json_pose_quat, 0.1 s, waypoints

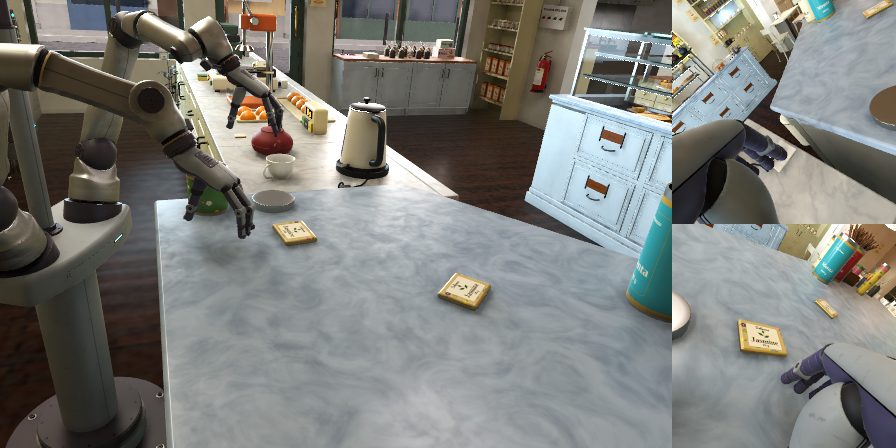R 575 -263 1044, -3 1 -100, 100 -9 -3, 106, tips 16 -12 136, 28 115 137, 5 116 138, -18 116 134. L 524 155 1128, 0 0 -100, -100 -7 0, 106, tips 17 12 136, 28 -115 137, 6 -116 138, -18 -116 134. Camera 903 -1116 1473, -10 90 -43, 99 14 6
{"right": {"position": [0.575, -0.263, 1.044], "rotation": [0.015, -0.738, -0.675, 0.006], "gripper": 0.106, "thumb": [0.016, -0.012, 0.136], "index": [0.028, 0.115, 0.137], "middle": [0.005, 0.116, 0.138], "ring": [-0.018, 0.116, 0.134]}, "left": {"position": [0.524, 0.155, 1.128], "rotation": [0.002, -0.732, 0.682, -0.001], "gripper": 0.106, "thumb": [0.017, 0.012, 0.136], "index": [0.028, -0.115, 0.137], "middle": [0.006, -0.116, 0.138], "ring": [-0.018, -0.116, 0.134]}}

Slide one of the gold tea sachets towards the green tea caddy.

{"right": {"thumb": [0.017, -0.012, 0.136], "ring": [-0.017, 0.115, 0.133]}, "left": {"position": [0.497, 0.208, 1.145], "rotation": [0.001, -0.743, 0.670, 0.003], "thumb": [0.017, 0.011, 0.136], "index": [0.028, -0.114, 0.137], "middle": [0.005, -0.115, 0.138]}}
